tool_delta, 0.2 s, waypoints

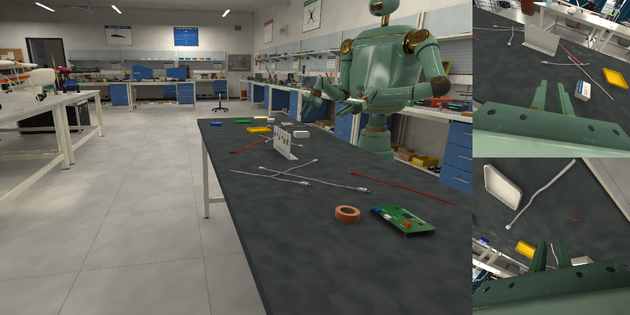R 404 261 1775, -49 86 -14, 80 39 -46, 19. L 520 216 1475, -84 40 -37, -41 -1 91, 19. Base. Camera 354, 0 29 96, 100 0 0

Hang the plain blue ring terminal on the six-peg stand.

R501509505495512548500 L500501500 B500500500
